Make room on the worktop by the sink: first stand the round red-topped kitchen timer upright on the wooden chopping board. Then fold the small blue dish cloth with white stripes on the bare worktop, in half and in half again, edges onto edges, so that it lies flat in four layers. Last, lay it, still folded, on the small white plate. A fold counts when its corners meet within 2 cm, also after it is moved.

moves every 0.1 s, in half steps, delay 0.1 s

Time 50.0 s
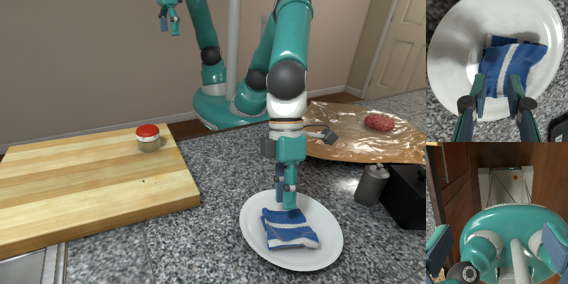C531 R462529480500600500453500588096e477490547 L536586343505594467514467407028e548506430

L525508466528492506500
L524508469526494505500
L517516478519496503500
L509522490509498501500
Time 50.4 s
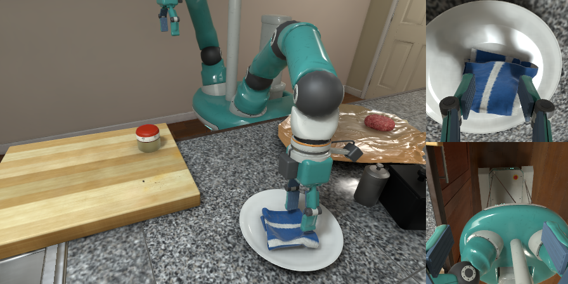C531 R462529480500600500453500588096e477490547 L542590336502599489520489403050e546527414

L505520496504500500500
L504516498
L503508501490500497500
L503496503476500495500
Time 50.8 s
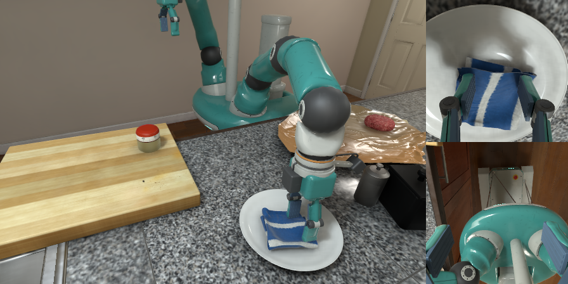C531 R462529480500600500453500588096e477490547 L542594335502600490520490403050e546531412

L507488506472500494500
L509490505476500495500
L506480504483500496500
L502464506488500498500
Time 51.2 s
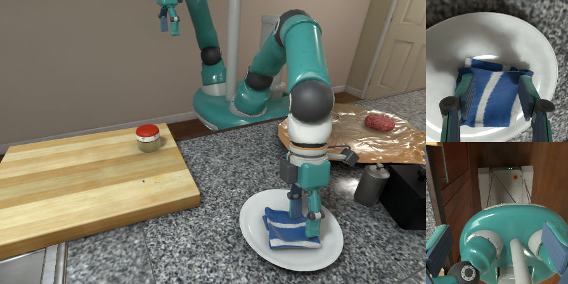C531 R462529480500600500453500588096e477490547 L543592336506596473520472406050e548518420

L498458512491500499500
L497462519
L498474516497500499500
hold
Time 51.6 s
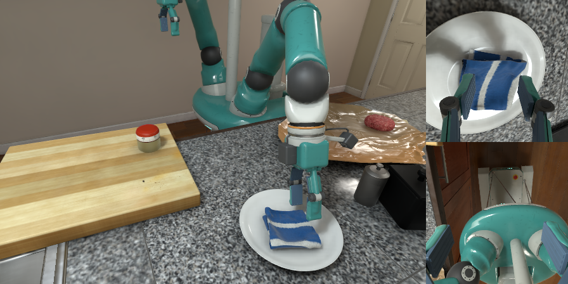C531 R462529480500600500453500588096e477490547 L543584339507594467519466408050e549510426

hold
hold
L501490523500512500510
L501480549500526500524
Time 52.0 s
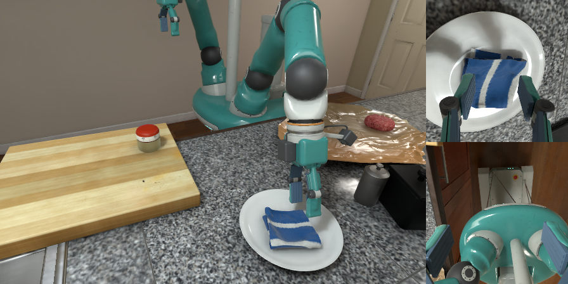C531 R462529480500600500453500588096e477490547 L543584340507594467518466408050e549509427

L501470566501532502500
L500470574501536502537
L500472574500538500500
L499472572500538500525
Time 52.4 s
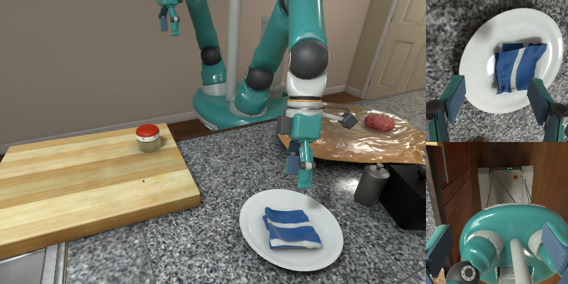C531 R462529480500600500453500588096e477490547 L543578355498594466494466406078e553499439

L499474561502534499500
L500480548503526501500
L500490526503514501500
hold
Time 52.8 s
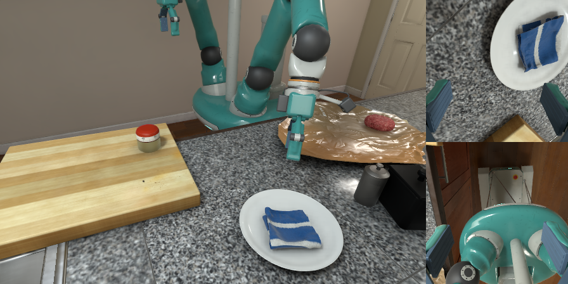C531 R462529480500600500453500588096e477490547 L542574367490594467472466410096e556492452

L500498500
hold
hold
hold
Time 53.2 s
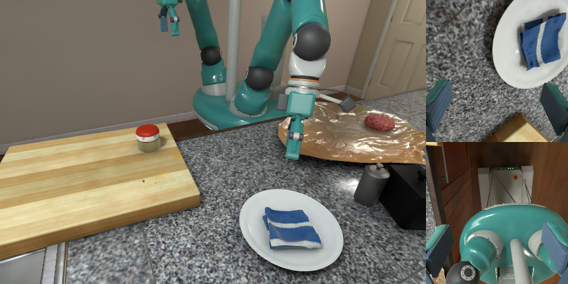C531 R462529480500600500453500588096e477490547 L542574367490594468472466410096e556492452

hold
hold
hold
hold
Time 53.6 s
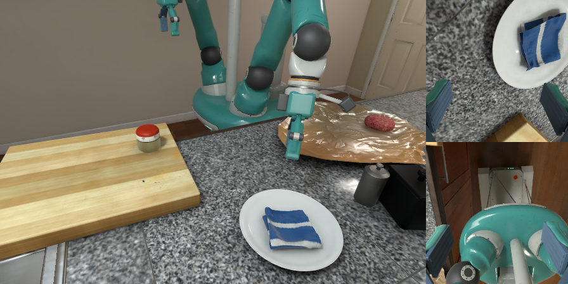C531 R462529480500600500453500588096e477490547 L542574367490594468472466410096e556492452

hold
hold
hold
hold
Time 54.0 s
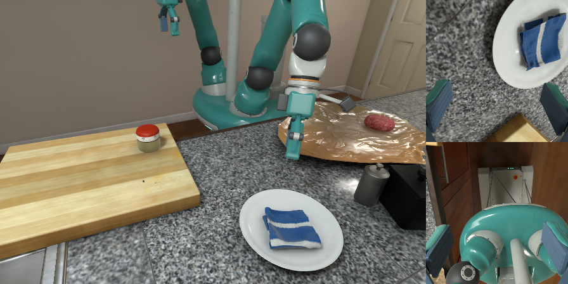C531 R462529480500600500453500588096e477490547 L542574367490594468472466410096e556492452

done
